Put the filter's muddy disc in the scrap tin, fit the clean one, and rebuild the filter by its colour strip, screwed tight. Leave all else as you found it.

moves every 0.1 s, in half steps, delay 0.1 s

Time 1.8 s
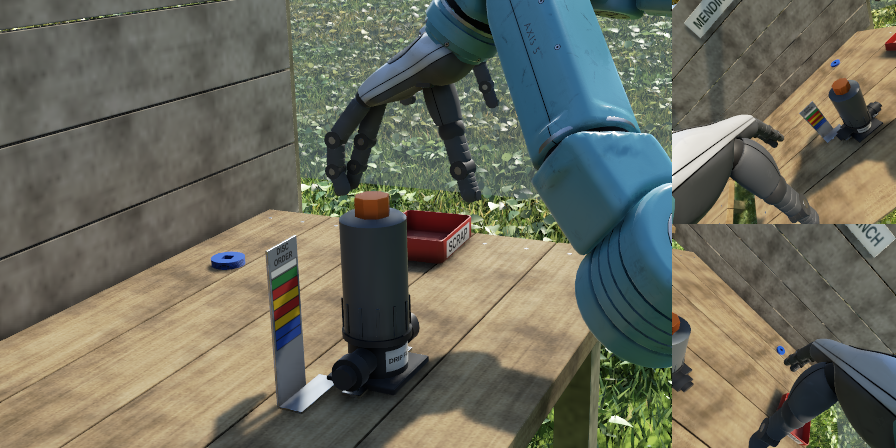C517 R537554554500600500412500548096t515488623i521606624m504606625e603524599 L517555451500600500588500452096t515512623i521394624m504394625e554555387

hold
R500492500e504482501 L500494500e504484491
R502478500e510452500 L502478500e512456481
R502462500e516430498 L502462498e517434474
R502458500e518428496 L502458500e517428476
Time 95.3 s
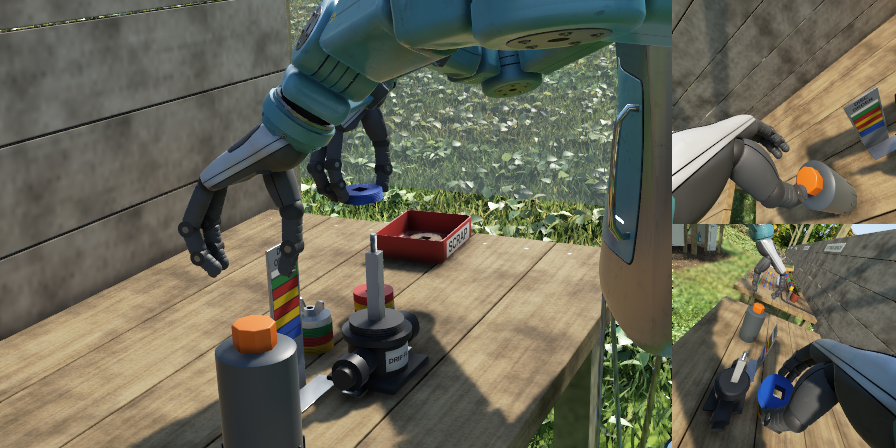C517 R508577530512597480422497437051t515513624i521579626m504580625e566551610 L481573456500600500595500470052t515487624i521420626m504420625e533506383

R512498399500474500500
R510502418498478500500
R507504441498484500500
R504502470
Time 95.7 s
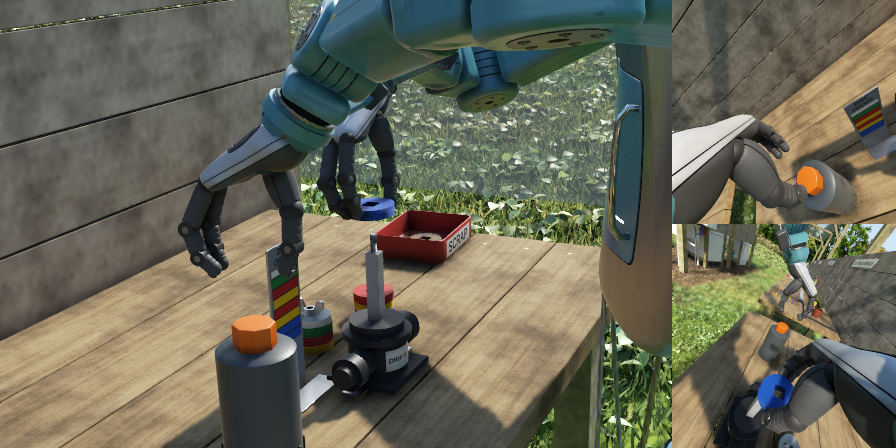C517 R510576511516597483435498424051t515513624i521579626m504580625e554554597 L481573456500600500595500470052t515487624i521420626m504420625e533506383

hold
R500500500
R500500500500500500500
hold
R498510498t500509500i500494499
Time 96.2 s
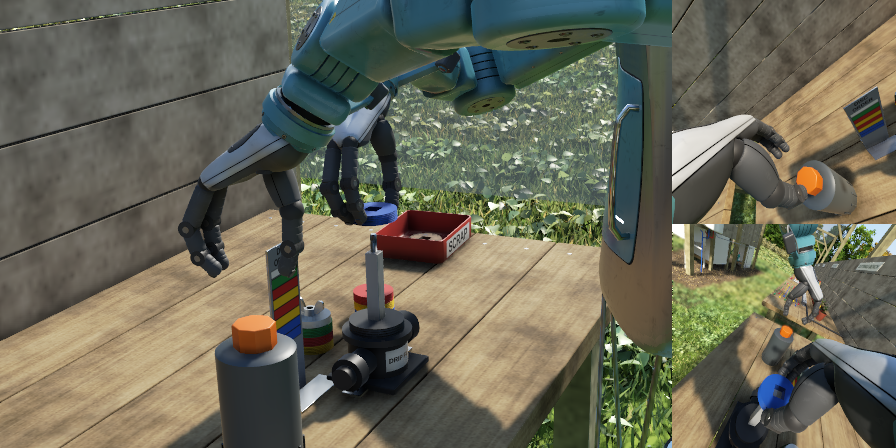C517 R510576509516597483436497423051t515513624i521579626m504580625e553554594 L481573456500600500595500470052t515487624i521420626m504420625e534506383

R498530498t500515499i500490499m500496500
R500544498500498500500t500520498i500487498m500495499
R500544500t501519497m500494499
R500536500t501519497i499486498m500493499
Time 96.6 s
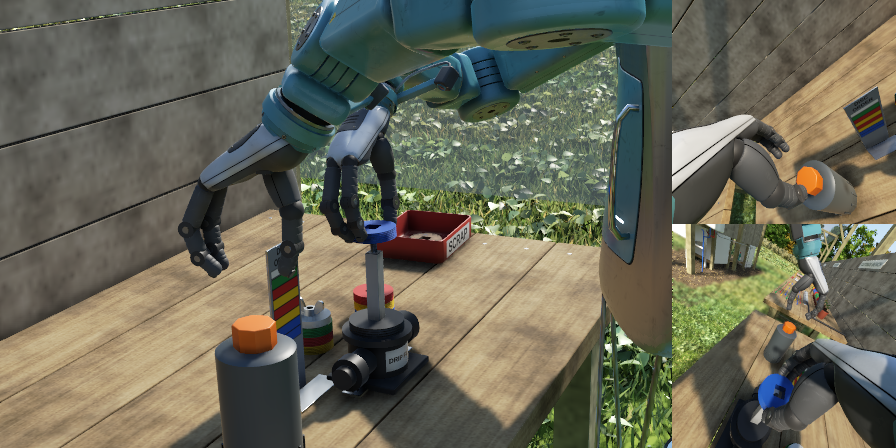C517 R510583508517597483437497423049t514515624i522578626m504580625e554557594 L481573456500600500595500470052t515487624i521420626m504420625e534506383

R500528500t502519497
R500528500
R500538500
R500554500
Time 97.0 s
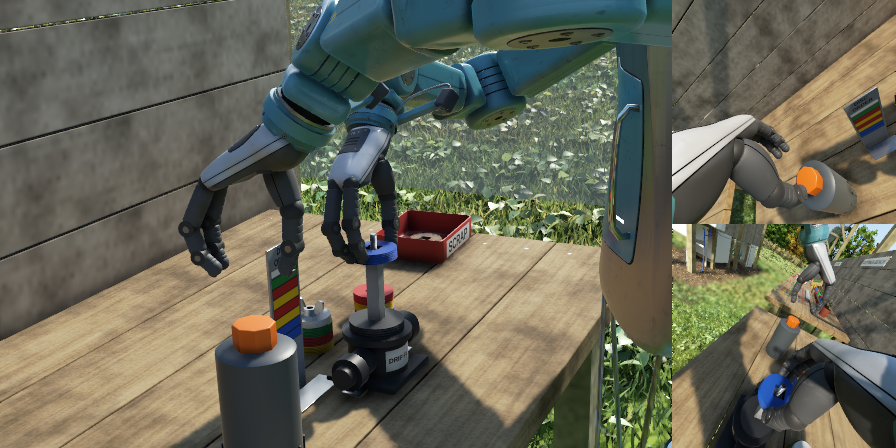C517 R510589509517597483437497423049t515515624i522578626m504579625e556559594 L481573456500600500595500470052t515487624i521420626m504420625e534506383

R500560500
R500558500
R500552500
R500544500
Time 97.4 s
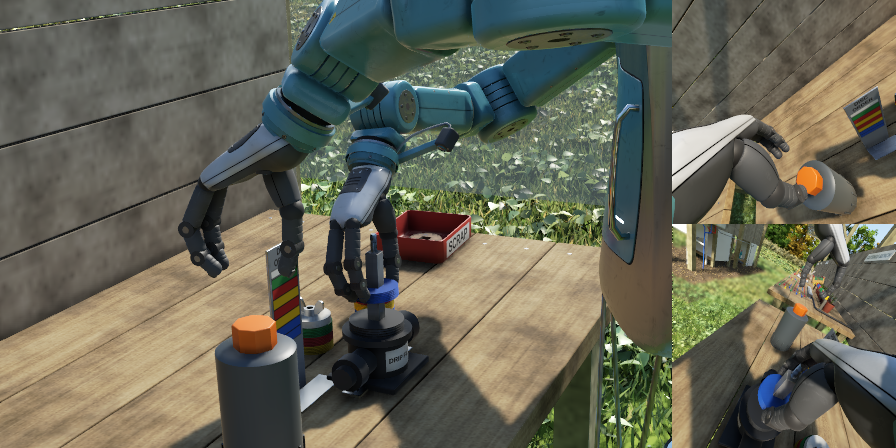C517 R510601509517597483437497423049t515515624i522578626m504579625e559564593 L481573456500600500595500470052t515487624i521420626m504420625e534506383

R500534500
R500520500t501510499i500493499m500497499
Rt500501500i500500501m500499500
Rt500499500i500501500m500501500
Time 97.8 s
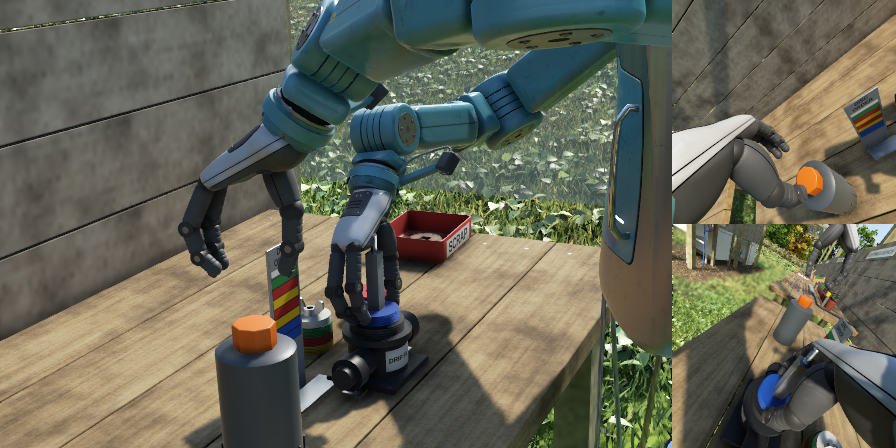C517 R510607509517597483437497423049t515514625i522578626m504579625e561567592 L481573456500600500595500470052t515487624i521420626m504420625e534506383

Rt500499500i500502500m500502500
Rt500498500i500502499m500503500
Rt500498500i500503500m500503500
Rt500496500i500504500m500504500
Rt500497500m500502500
Rt500499500
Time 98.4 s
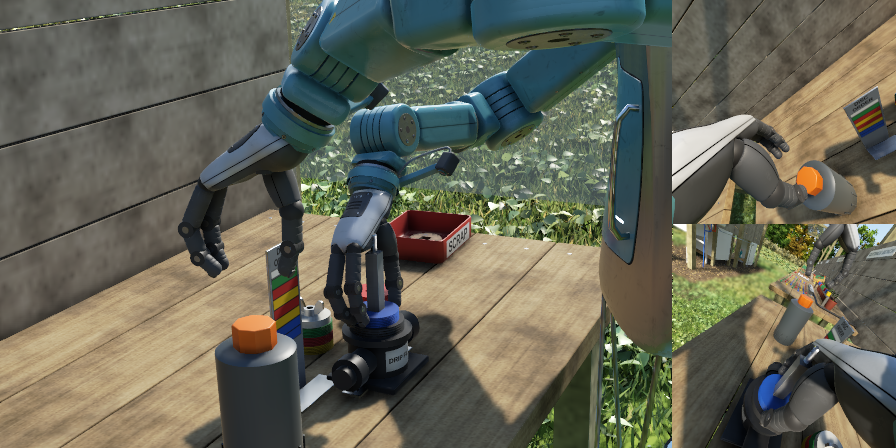C517 R510607509517597483437497423057t515511625i522583626m504583625e561567592 L481573456500600500595500470052t515487624i521420626m504420625e534506383

Ri499500500
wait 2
R500476500t500495500i500505500m500505500
R500450500
R500422500
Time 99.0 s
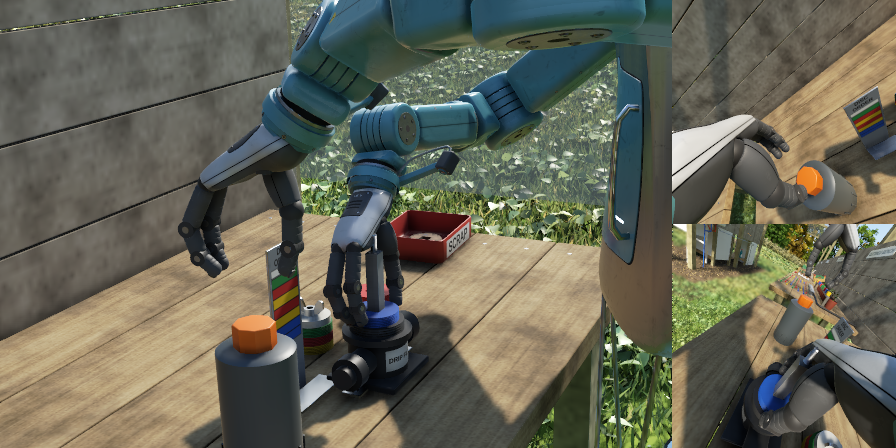C517 R510606509517597483437498423061t515509625i521585626m504585625e561566592 L481573456500600500595500470052t515487624i521420626m504420625e534506383

R500404500
R500394500e467452507
R498396502
R498420519500498500500
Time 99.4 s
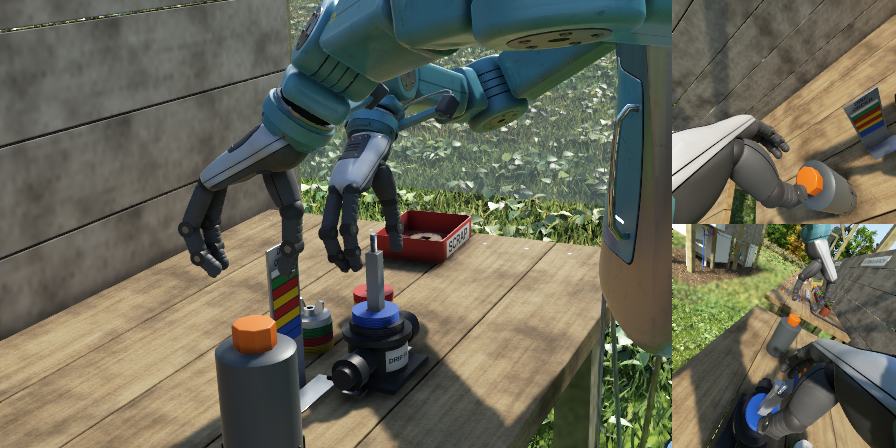C517 R510587509516597483437497423069t515505625i521589626m504589625e556559594 L481573456500600500595500470052t515487624i521420626m504420625e534506383

R496450538500496500500
R494478555500494500500
R493500567500492500500
R492524582502488500500
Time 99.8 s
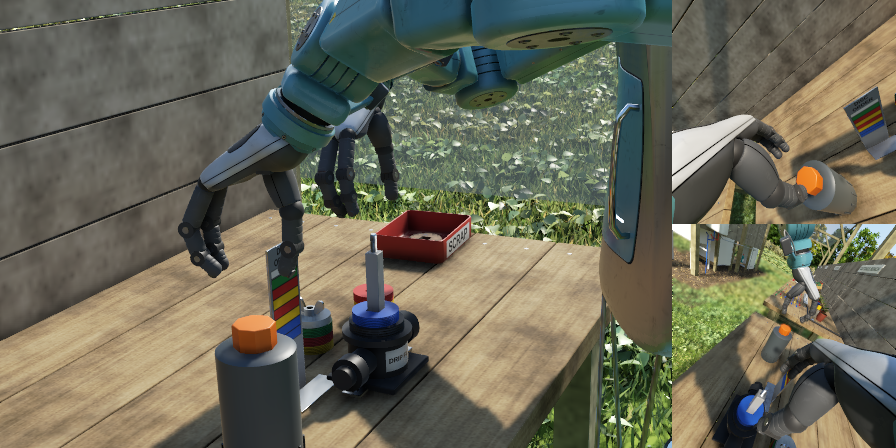C517 R509575515516597484439497421069t515505625i521589626m504589625e555552599 L481573456500600500595500470052t515487624i521420626m504420625e534506383

R492542590502486502500
R491562586500486502500
R493576577500486500500
R494584573502486500500
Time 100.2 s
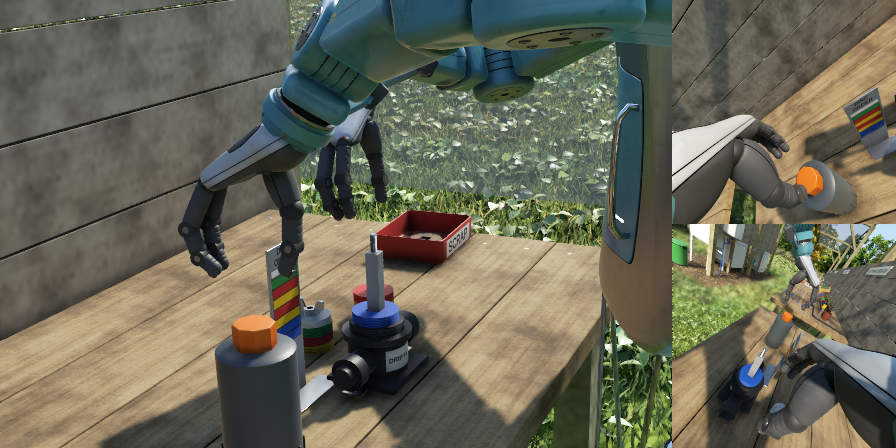C517 R508583533517598486446497416069t515505625i521589626m504589625e564553607 L481573456500600500595500470052t515487624i521420626m504420625e534506383

R493586571502488502500
R493584569502488502500
R494580563502488502500
R495564550500490502500
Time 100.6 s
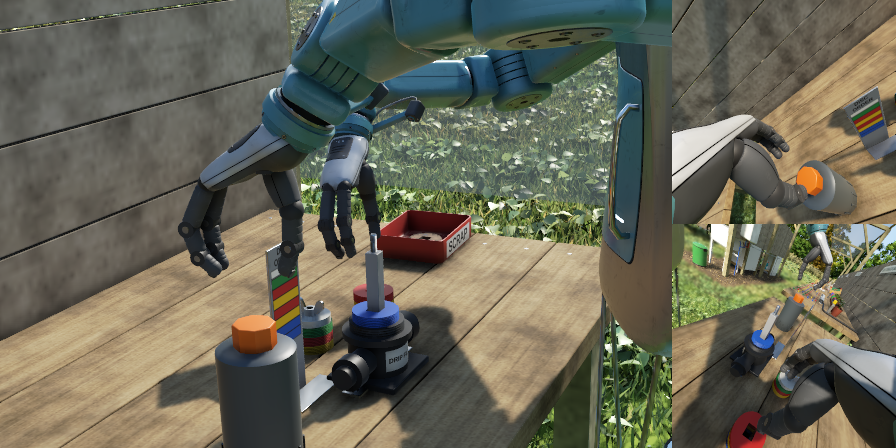C517 R506600548518598488454498411069t515505625i521589626m504589625e570557609 L481573456500600500595500470052t515487624i521420626m504420625e534506383

R498546535500492502500
R498524519
hold
hold
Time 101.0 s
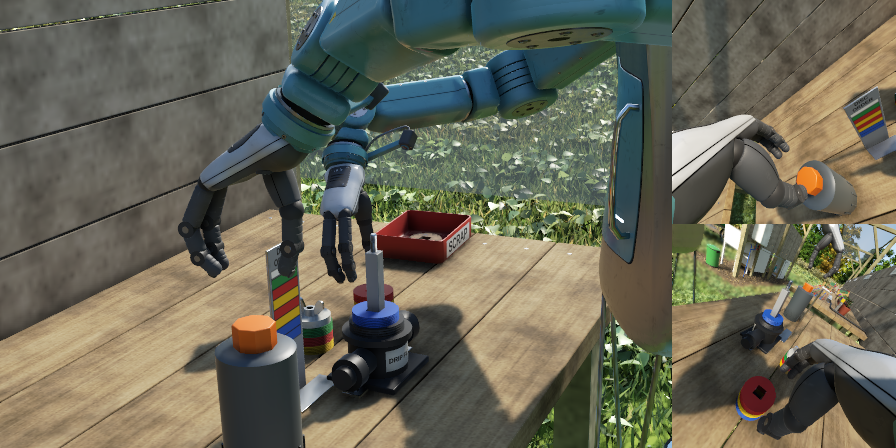C517 R506611556518598489459497409069t515505625i521589626m504589625e571559608 L481573456500600500595500470052t515487624i521420626m504420625e534506383

hold
hold
R511518493
R522538489
R526554488
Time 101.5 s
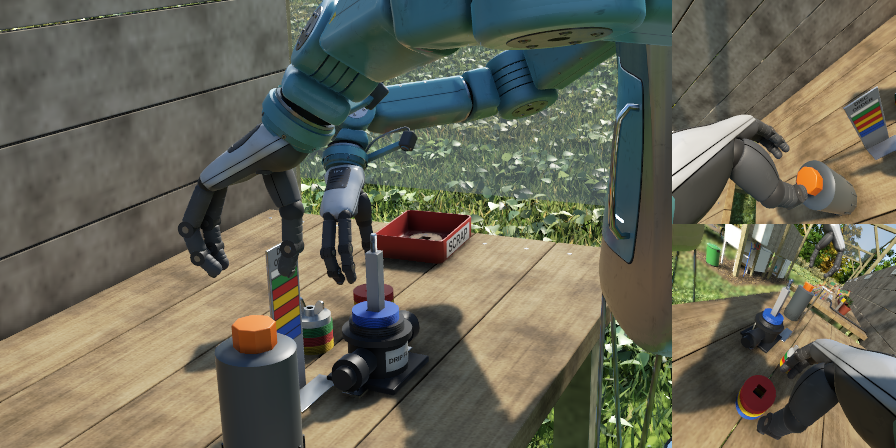C517 R506612556518598489459497409069t515505625i521589626m504589625e571559608 L481573456500600500595500470052t515487624i521420626m504420625e534506383

R518556490
R511548493
R503534497
R500518500
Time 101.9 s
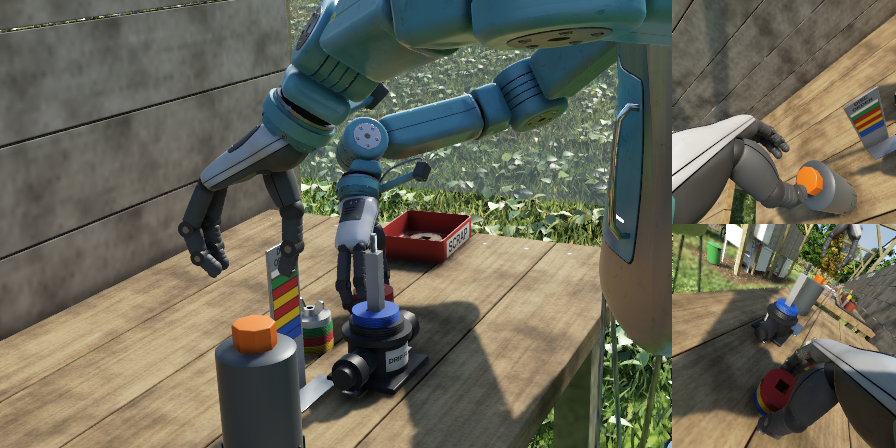C517 R510623554518598489459497409069t515505625i521589626m504589625e574564606 L481573456500600500595500470052t515487624i521420626m504420625e534506383

hold
hold
Rt501502500i500499500m500497500
Rt501508500i500493500m500492500
Rt500511500i500490500m500488500
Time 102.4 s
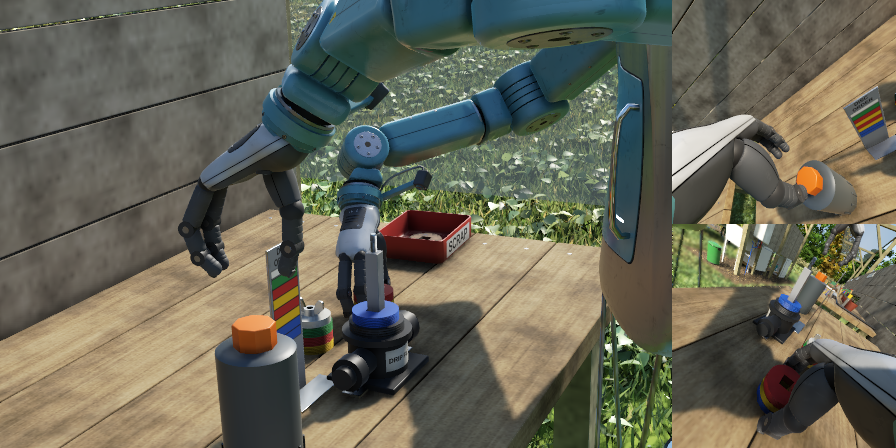C517 R510625554517598489459497409068t515506625i521588626m504588625e574565605 L481573456500600500595500470052t515487624i521420626m504420625e534506383

Rt500511500i500490500m500488500
Rt500505500m500493500
Ri500499500m500501500
Rt501507499i500497499m500500499
Rt501510499i500496499m500499500
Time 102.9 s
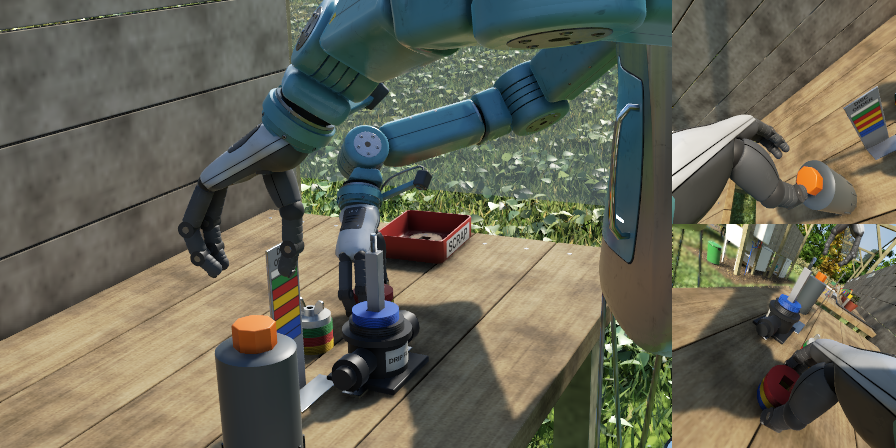C517 R510625554517598489459497409052t515513625i521580626m504579625e574565605 L481573456500600500595500470052t515487624i521420626m504420625e534506383

Ri500495499m500498500
Rt500510499i500492499m500495500
hold
hold
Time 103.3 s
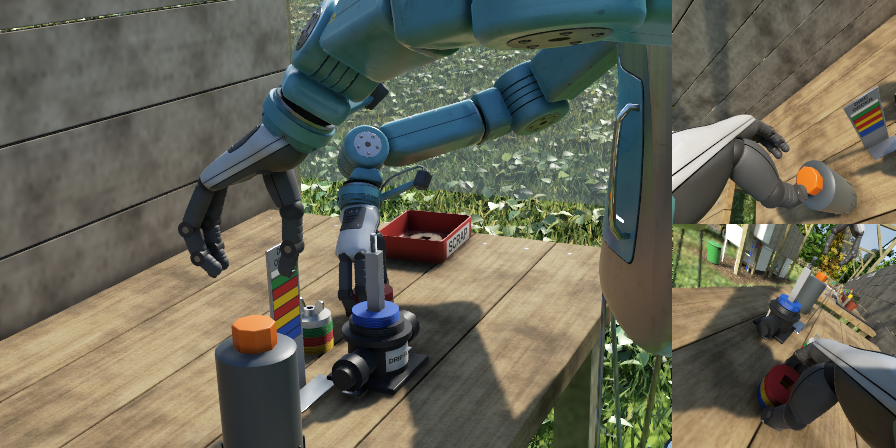C517 R510625554517598489459497409050t515515624i522580625m504580625e574565605 L481573456500600500595500470052t515487624i521420626m504420625e534506383

R502480500t500509499i499494500
R502454500t500508499m500496500e498478519
R498434492t500507500i499495500
R498426484t500506499m500497499
